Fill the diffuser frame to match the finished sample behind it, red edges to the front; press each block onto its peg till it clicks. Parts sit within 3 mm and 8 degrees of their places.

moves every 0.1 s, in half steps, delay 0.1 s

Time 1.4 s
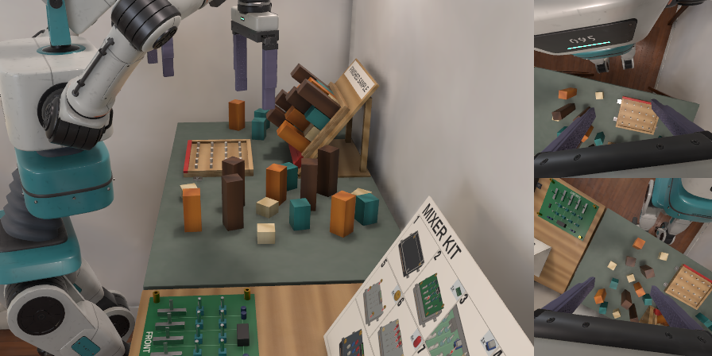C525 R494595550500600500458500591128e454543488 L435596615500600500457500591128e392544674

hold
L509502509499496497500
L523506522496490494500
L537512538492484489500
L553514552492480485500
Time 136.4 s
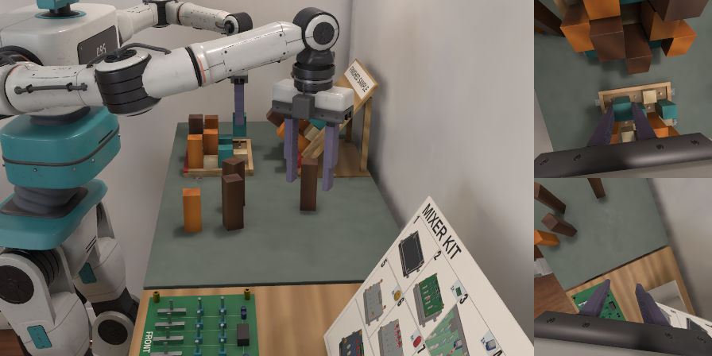C525 R520616492500600500587500452058e449565473 L481647658500600500507500400037e420576703

L500540500
L500530500
L500530500
L501534498
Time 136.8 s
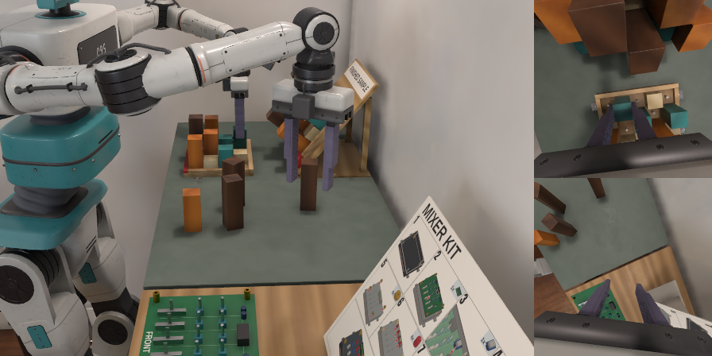C525 R520616492500600500587500452058e449565473 L480656658500600500507500400037e421577702

L501522498
L501520498
L501510498
L501500498
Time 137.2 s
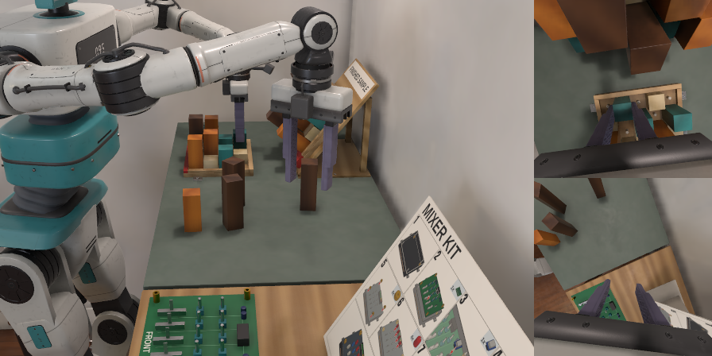C525 R519616492500600500587500452058e449565473 L480658658500600500507500400037e422577702

L501496498
hold
hold
hold
L500500500500500500500
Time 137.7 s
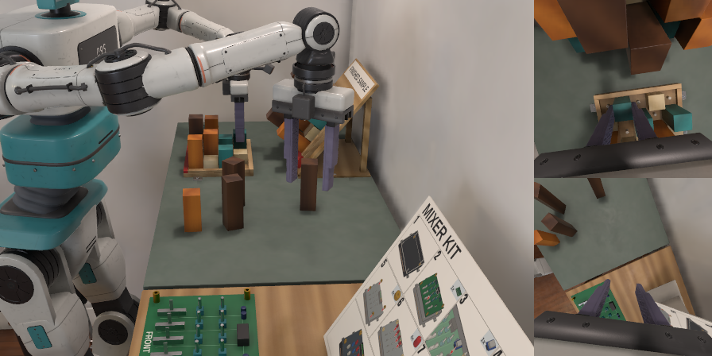C525 R520616493500600500587500452058e449565473 L480658658500600500507500400037e421578702

hold
hold
hold
L500500500500500500512
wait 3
L500498500
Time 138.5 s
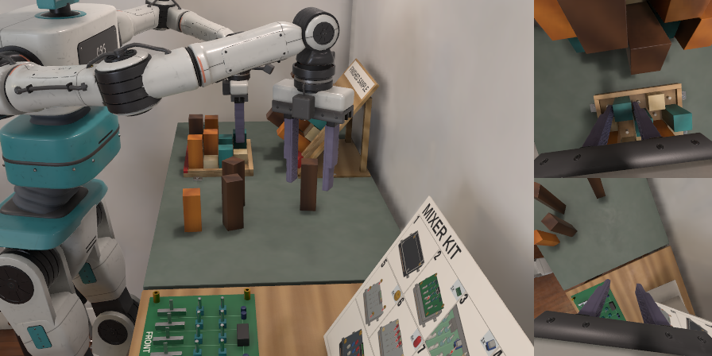C525 R520616492500600500587500452058e449565473 L480658658500600500507500400049e421578702

L500480500
L502458501500498500500
L511436510501494498500
L521422521500490496500
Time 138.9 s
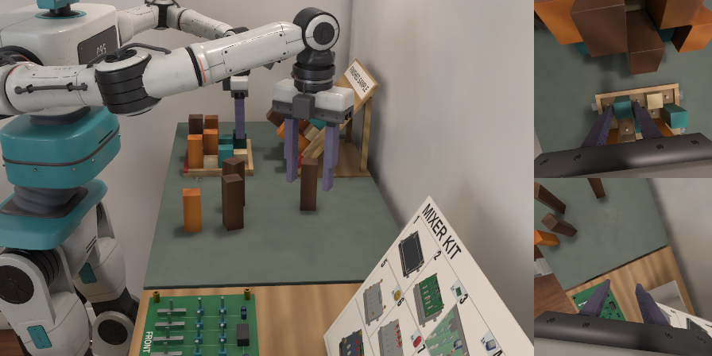C525 R520616492500600500587500452058e449565473 L481653658500600500508500400049e421577703

L535418534500484496500
L546420544501478494500
L553420547502474492500
L552420549503474493500
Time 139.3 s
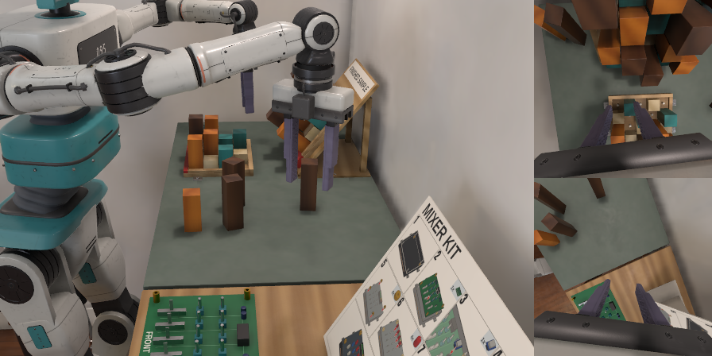C525 R520616492500600500587500452058e449565473 L488636665504600501519500402049e420575703

L552422549504476491500
L552422549504476491500
L557430553504472491500
L561440558507470490500e533470482
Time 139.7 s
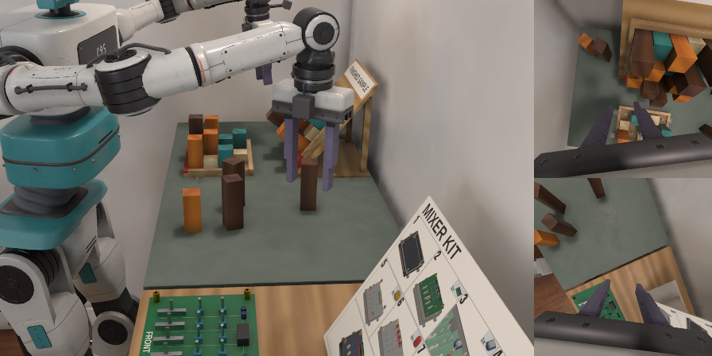C525 R520616492500600500587500452058e449565473 L499618676510599504538500407049e425572701

L563478563507470490500
L566518567507468490500
L568548567509468491500
L567558565510468489500
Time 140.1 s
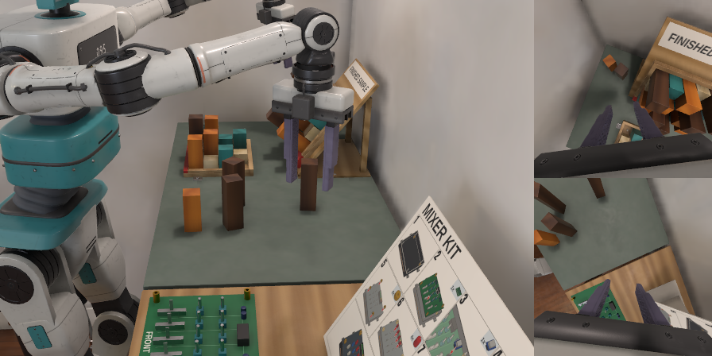C525 R520616492500600500587500452058e449565473 L513613689515598510558500419049e432568697

L565562564510468489500
L564562566510468489500
L564562566511468492500
L564562566511470492500
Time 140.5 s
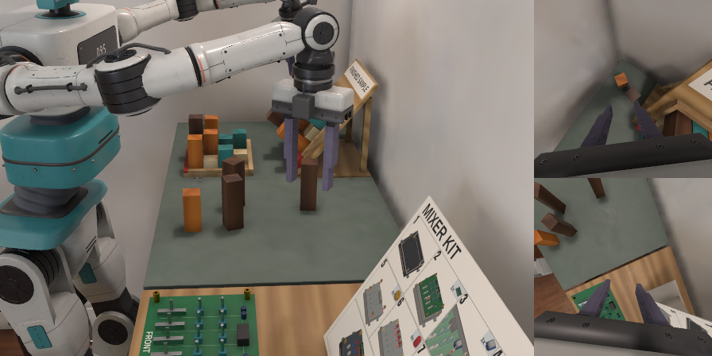C525 R520616492500600500587500452058e449565473 L528627705517596522578500438049e444570690

L556562555511474492500
L545560546510478494500
L529552532506486496500
L517542519504492497500
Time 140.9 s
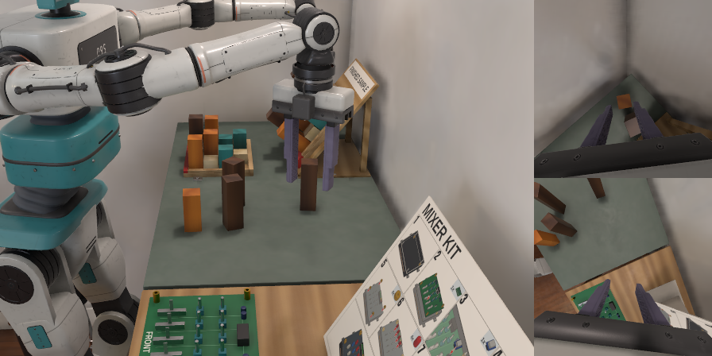C525 R520616492500600500587500452058e449565473 L539639716515594530589500454049e456575680

L509526509
hold
hold
hold
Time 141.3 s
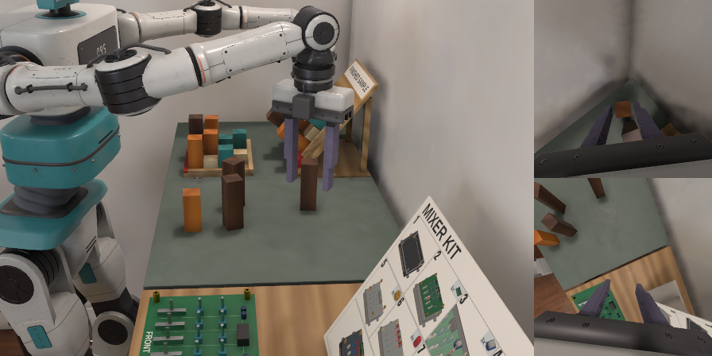C525 R520616492500600500587500452058e449565473 L540644718516594532590500456049e457577678

L499520502
L498536504
L499540502
L500534500
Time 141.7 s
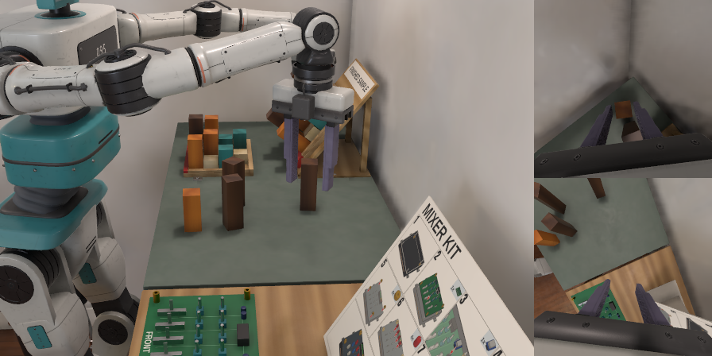C525 R520616492500600500587500452058e449565473 L540649719516594532590500456049e457580678

L500520500
hold
L500500500
hold
L500500500502498501460
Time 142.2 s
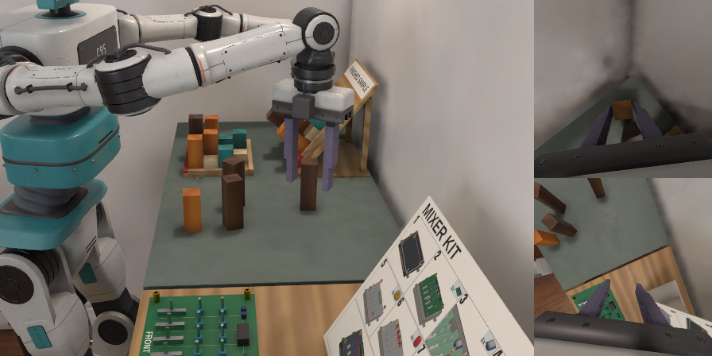C525 R520616492500600500587500452058e449565473 L540652718516594532590500455049e457581677

L500500500502498501460
L500500500500500500460
L499500502500500500462
L500496500
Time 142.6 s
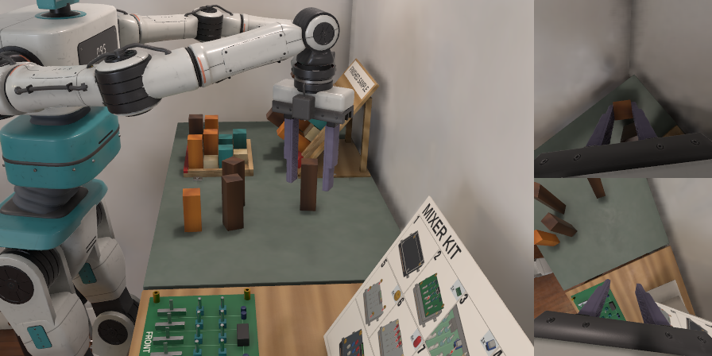C525 R520616492500600500587500452058e449565473 L540652719515593532590500456037e458581677

L500478500
L500454500
L496428498500502500500
L496412494
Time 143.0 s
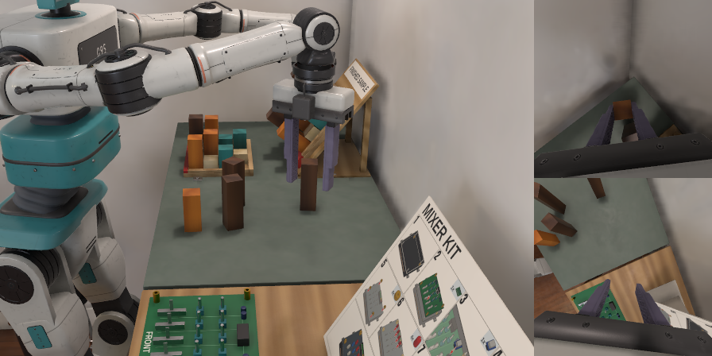C525 R520616492500600500587500452058e449565473 L540643718516593533590501456037e457577679

L494402490500504500500
L489400486500506500500
L477404474500512500500
L463414461500516500500
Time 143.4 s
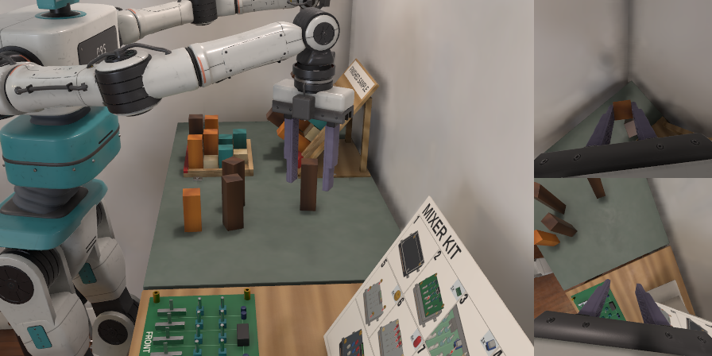C525 R520616492500600500587500452058e449565473 L537622715518593532587500451037e451568683

L452428446500522500500e445476547
L448438438499528502500e440482542
L444444431497530501500
L442446431496528503500
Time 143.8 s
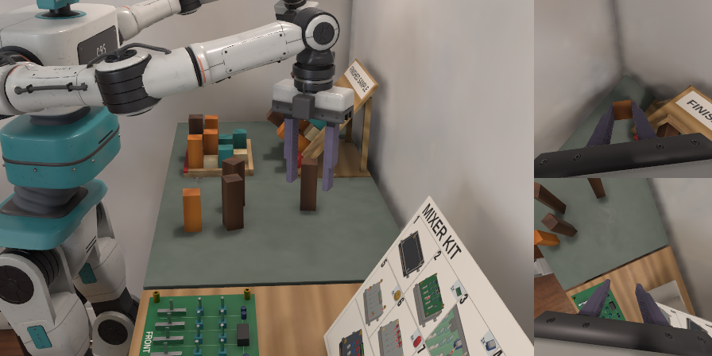C525 R520616492500600500587500452058e449565473 L528608704523593529578500437037e441565691

L442446431498528504500
L443446429499530502500
L441450428499530502500
L439460427499530502500
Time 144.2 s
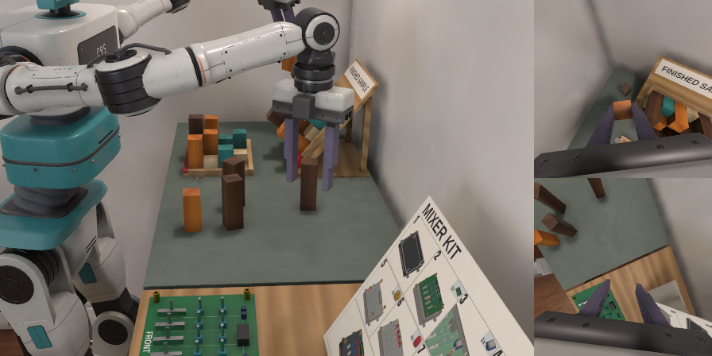C525 R520616492500600500587500452058e449565473 L514595687530593522560500420037e431564697

L439492427499532502500
L439528427498532504500
L444556431498528504500
L449570436496526503500
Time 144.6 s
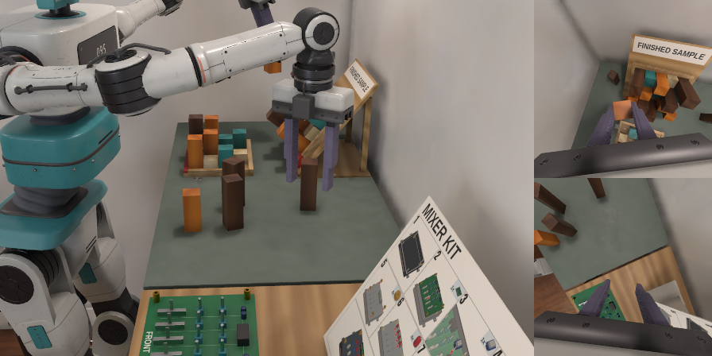C525 R520616492500600500587500452058e449565473 L503597673533593516542501409037e426567700

L449576438496526503500
L451576439499526502500
L452578442499524502500
L455580445499522502500
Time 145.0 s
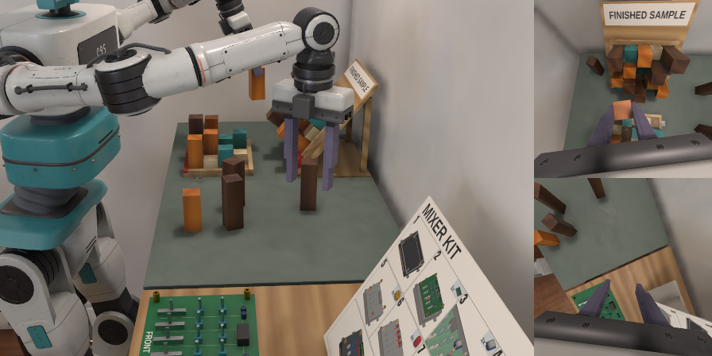C525 R520616492500600500587500452058e449565473 L491615658535593509522501403037e416574704

L459572452497520501500
L466560460497518501500
L473546467499514502500
L482532478499510502500
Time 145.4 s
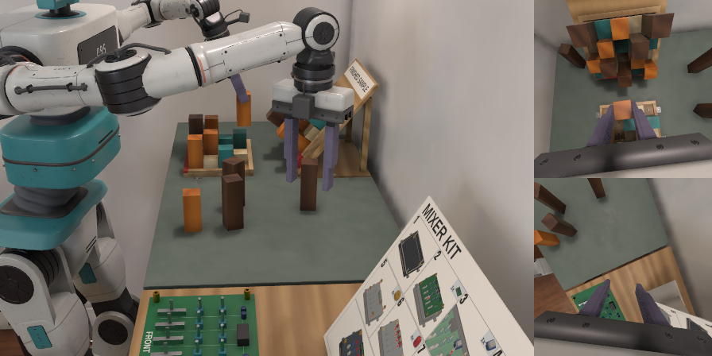C525 R520616492500600500587500452058e449565473 L484628650536593504510500401037e413577705

L490516489
hold
L500500500
hold
L500502500
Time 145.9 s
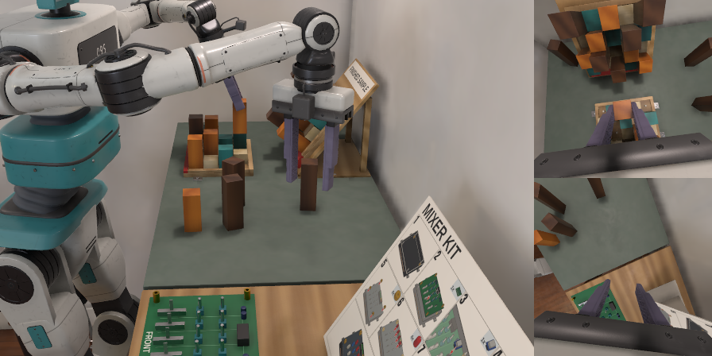C525 R520616492500600500587500452058e449565473 L482631648535594502507500400037e412577705

L499508502
L497518501
L497534501
L499548502
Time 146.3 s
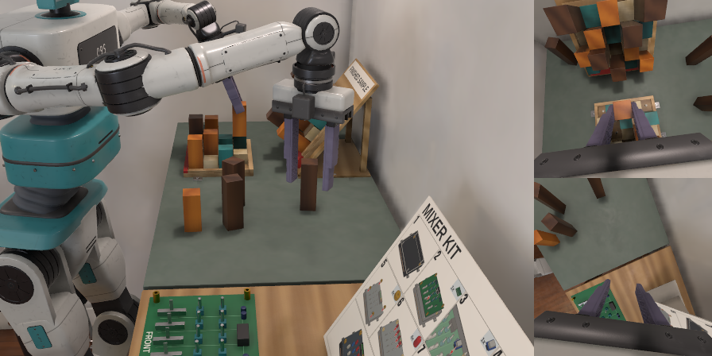C525 R520616492500600500587500452058e449565473 L482634648535594502507500400037e412577705

L500554500
L500552500
L501542498
L500532500
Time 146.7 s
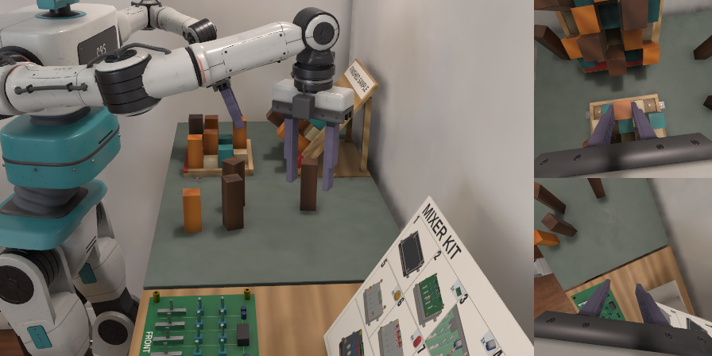C525 R520616492500600500587500452058e449565473 L482645648535594503507500400037e411578705

L500530500
L498532499
L498524499
L498520499
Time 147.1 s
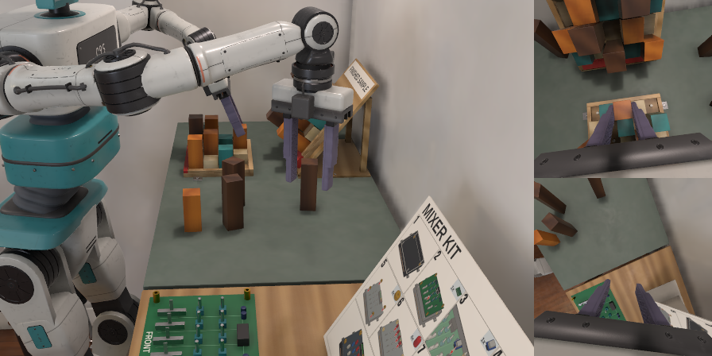C525 R519615492500600500587500452058e449565473 L482650648536593503507500400037e411579705

L498510499
L498500499
L498498499
L498496499
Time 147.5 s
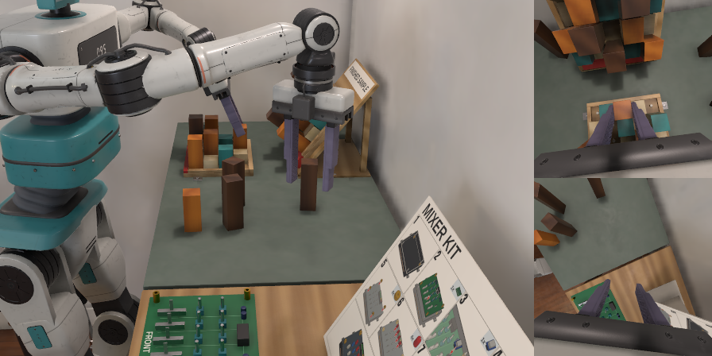C525 R520616492500600500587500452058e449565473 L482650648536593503507500400037e411579705

hold
hold
L500500500500500500500
hold
hold
hold
L500500500500500500521
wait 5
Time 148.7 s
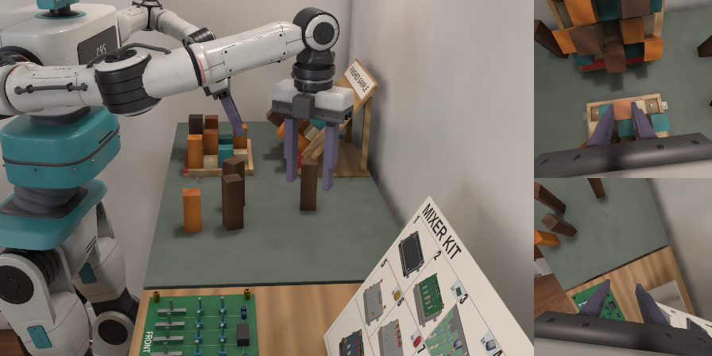C525 R520616492500600500587500452058e449565473 L482650648536593503507500400037e411579705

hold
hold
L498490499
L499468497499500502500
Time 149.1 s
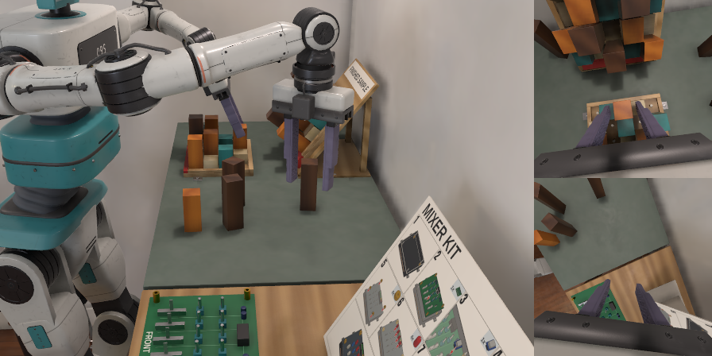C525 R520616492500600500587500452058e449565473 L482649648536593503507500400058e411579705

L498452481499504506500
L499450451500514509500
L500462420501524512500
L499480400502530514500
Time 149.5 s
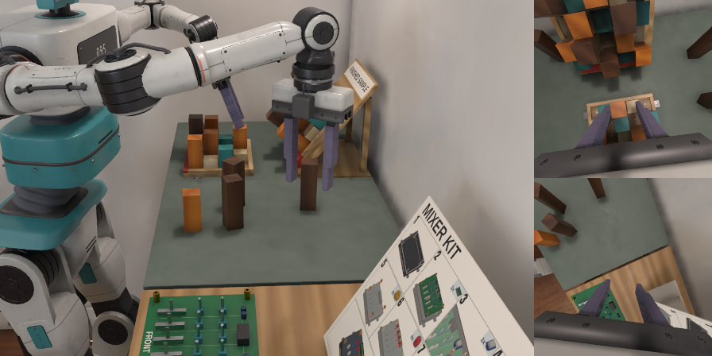C525 R520616493500600500587500452058e449565473 L482641643533594501502500400058e416577704

L497492390501532516500
L496498387501534516500e610474435
L497498386502534514500e605470424
L498496388504534515500
